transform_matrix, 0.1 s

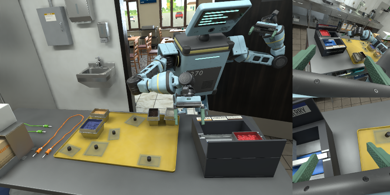R 574 -294 179, 64 -17 -75, -25 -97 0, 110. L 235 286 481, 61 -74 -30, -72 -67 19, 110. Base. Camera 1200 -570 653, -89 12 -44, 17 98 -7
right matrix: 0.725 -0.252 0.641 0.574 -0.189 -0.968 -0.167 -0.294 0.662 0.000 -0.749 0.179; gripper: 0.110
left matrix: 0.343 -0.717 0.607 0.235 -0.101 -0.670 -0.735 0.286 0.934 0.191 -0.302 0.481; gripper: 0.110
base: 0.000 0.000 0.000

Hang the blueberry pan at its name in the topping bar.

right matrix: 0.722 -0.265 0.639 0.546 -0.199 -0.964 -0.175 -0.341 0.663 -0.001 -0.749 0.173
left matrix: 0.343 -0.717 0.607 0.235 -0.101 -0.671 -0.735 0.286 0.934 0.190 -0.303 0.481
